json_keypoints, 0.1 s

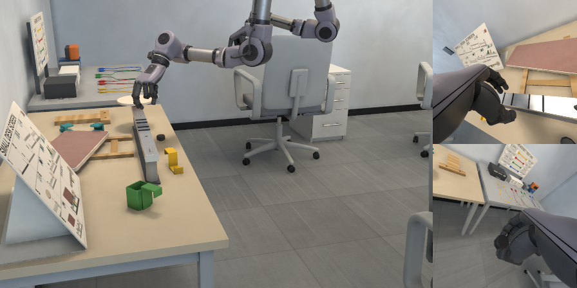R 390 -331 991, 1 0 -100, 100 0 1, 24, tips 14 27 124, 22 68 125, 5 64 124, -12 43 56, -28 40 51. L 405 387 926, 0 0 -100, -20 -98 0, 48, tips 15 -15 124, 23 -78 125, 5 -79 125, -11 -40 66, -27 -38 60. Base. Camera -531 1665 1336, 43 -83 -34, -89 -46 -1
{"right": {"points": [388.8, -331.3, 1111.3, 367.6, -331.1, 991.2, 411.4, -331.1, 991.5], "thumb": [14.5, 27.1, 124.0], "index": [22.3, 67.7, 125.3], "middle": [5.0, 64.1, 124.3], "ring": [-11.8, 42.6, 55.6], "little": [-27.6, 39.7, 51.0]}, "left": {"points": [405.4, 387.2, 1046.4, 398.4, 353.9, 926.4, 412.1, 420.7, 926.4], "thumb": [15.0, -15.3, 124.2], "index": [23.3, -78.2, 125.3], "middle": [5.0, -78.5, 125.3], "ring": [-11.3, -40.1, 66.3], "little": [-27.0, -37.6, 59.6]}, "base": [0.0, 0.0, 0.000]}

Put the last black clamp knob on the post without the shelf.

{"right": {"points": [389.4, -330.2, 1111.2, 375.6, -330.3, 991.2, 404.6, -330.4, 991.3], "thumb": [16.8, 45.4, 118.9], "index": [21.3, 55.9, 122.2], "middle": [5.0, 57.1, 121.5], "ring": [-11.5, 41.8, 56.3], "little": [-27.4, 39.8, 51.0]}, "left": {"points": [405.5, 388.3, 1046.9, 398.9, 355.0, 926.9, 412.6, 421.3, 926.9], "thumb": [15.1, -15.2, 124.2], "index": [23.4, -78.0, 125.3], "middle": [5.0, -78.3, 125.5], "ring": [-11.3, -40.1, 66.6], "little": [-27.0, -37.9, 59.9]}, "base": [-31.6, -12.2, -0.078]}
